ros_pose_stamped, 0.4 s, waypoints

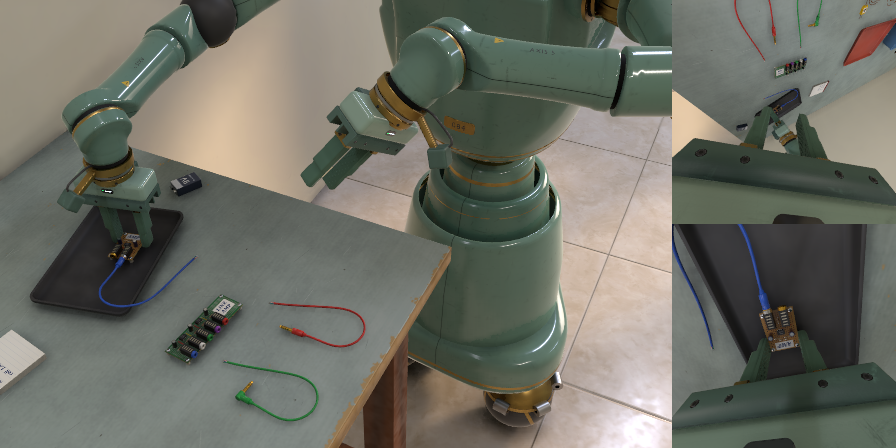R 680 -290 18, 0 1 -100, 33 -94 -1, 39. L 605 28 208, 46 -52 -72, 80 -13 59, 36. Camera 1235 505 824, -61 -44 -66, -56 83 -5
right_pose: {position: {x: 0.6802, y: -0.2895, z: 0.0183}, orientation: {x: -0.986, y: -0.166, z: 0.001, w: 0.005}}
right_gripper: {position: 0.0389}
left_pose: {position: {x: 0.6049, y: 0.0280, z: 0.2082}, orientation: {x: 0.749, y: 0.548, z: 0.034, w: 0.370}}
left_gripper: {position: 0.0363}

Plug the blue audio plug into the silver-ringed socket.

right_pose: {position: {x: 0.6802, y: -0.2888, z: 0.0166}, orientation: {x: -0.986, y: -0.166, z: 0.004, w: 0.008}}
right_gripper: {position: 0.0619}
left_pose: {position: {x: 0.6061, y: 0.0275, z: 0.2076}, orientation: {x: 0.750, y: 0.548, z: 0.034, w: 0.370}}
